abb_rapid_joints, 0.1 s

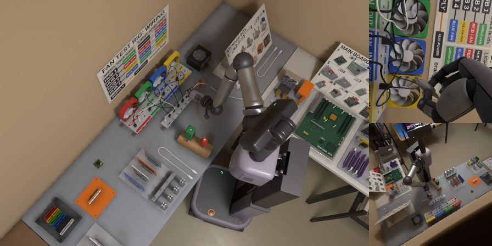R joints 133 55 -9 136 -13 87 -79, 411 -356 949, 38 -71 -59, 91 18 37, 0, tips 15 33 89, 15 50 91, 6 38 52, -9 36 46. Torso joints 826. Base. Camera 286 414 2443, 7 -36 -93, -95 -29 5
MoveAbsJ [132.7,55.4,-8.9,135.6,-13.5,86.5,-78.6], vmax, fine, tool0;
g_MoveTo 0.0;
Set_thumb [15.5,32.7,88.6];
Set_index [15.2,49.6,91.4];
Set_middle [5.6,38.1,52.1];
Set_ring [-8.6,36.1,46.3];
Set_torso [825.7];
Set_base [0.0,0.0,0.0];

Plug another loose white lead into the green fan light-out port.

MoveAbsJ [124.1,44.4,15.8,120.5,22.5,76.2,-91.8], vmax, fine, tool0;
Set_thumb [19.5,58.7,66.6];
Set_index [23.4,20.6,61.7];
Set_middle [5.6,37.9,51.4];
Set_ring [-8.6,36.0,46.3];
Set_base [-0.2,0.1,0.0];
